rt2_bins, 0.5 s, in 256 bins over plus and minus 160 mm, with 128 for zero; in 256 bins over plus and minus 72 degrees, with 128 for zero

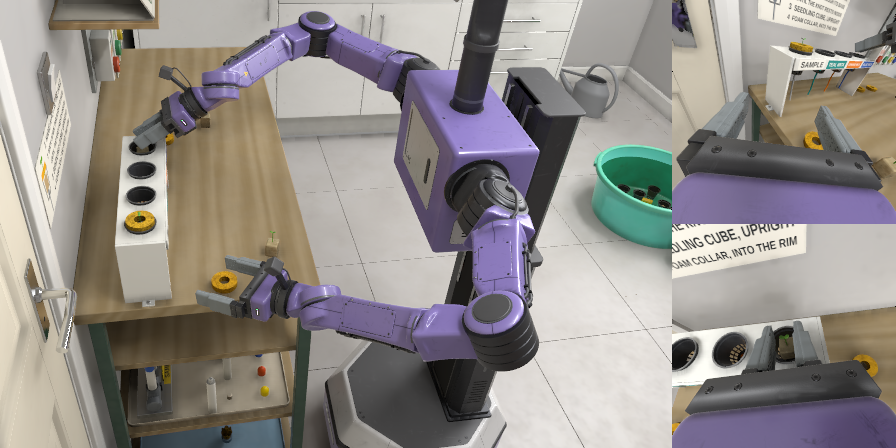R 704 -187 180, 84 8 -53, 10 -100 0, 27. L 555 202 108, 84 -53 -11, -53 -85 0, 94. Base. Camera 556 1084 961, -18 -76 -63, -98 17 8

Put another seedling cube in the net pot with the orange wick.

0 83 94 131 128 129 124 180 128 128 128 128 128 128 0 128 128 128
